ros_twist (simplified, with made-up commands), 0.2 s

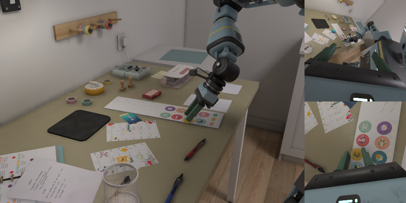R 309 -400 27, 57 -12 -81, -30 -95 -7, 38. L 387 92 581, -18 -87 -45, -91 -2 41, 110. Camera 718 470 527, -27 -87 -42, -95 30 0

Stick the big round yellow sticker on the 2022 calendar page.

right_twist: {linear: {x: 0.002, y: 0.002, z: 0.006}, angular: {x: -0.07, y: 0.07, z: -0.22}}
right_gripper: {position: 0.048}
left_twist: {linear: {x: -0.001, y: 0.000, z: 0.002}, angular: {x: 0.00, y: 0.00, z: 0.00}}
left_gripper: {position: 0.110}
